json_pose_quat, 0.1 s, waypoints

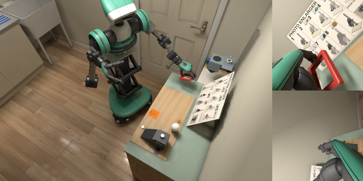R 474 -303 1317, 75 65 16, 64 -63 -43, 96, tips 15 -12 123, 21 106 124, 4 106 125, -13 107 122, -28 104 102. L 593 226 976, 26 22 -94, -93 -20 -31, 89, tips 15 6 124, 24 -98 125, 6 -98 125, -10 -43 56, -22 -42 51. Base. Camera 1075 -643 2064, -48 35 -81, 63 77 -4
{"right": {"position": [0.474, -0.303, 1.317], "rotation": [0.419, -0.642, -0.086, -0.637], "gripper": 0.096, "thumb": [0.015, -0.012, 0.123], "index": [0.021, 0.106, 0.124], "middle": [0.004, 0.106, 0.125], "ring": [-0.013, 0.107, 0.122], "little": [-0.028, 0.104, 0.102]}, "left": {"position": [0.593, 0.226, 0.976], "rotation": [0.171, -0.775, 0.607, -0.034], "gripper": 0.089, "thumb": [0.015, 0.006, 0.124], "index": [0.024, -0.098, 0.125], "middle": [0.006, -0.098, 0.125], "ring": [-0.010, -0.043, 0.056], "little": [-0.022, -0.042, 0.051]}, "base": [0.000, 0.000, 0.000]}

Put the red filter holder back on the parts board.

{"right": {"position": [0.473, -0.302, 1.317]}, "left": {"position": [0.611, 0.176, 0.970], "rotation": [0.170, -0.724, 0.668, 0.034], "gripper": 0.074, "thumb": [0.017, -0.034, 0.124], "index": [0.022, -0.075, 0.127], "middle": [0.005, -0.078, 0.124], "ring": [-0.010, -0.042, 0.056]}}
